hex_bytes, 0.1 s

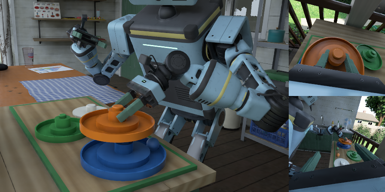R -216 118 1257, 52 7 -85, -78 -37 -50, 110. L -61 253 725, -73 56 -39, -48 -1 88, 47. Camera 381, 1 27 96, 100 -4 0

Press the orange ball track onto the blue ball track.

8008008008008008000007D97A580780C7FF805AB8
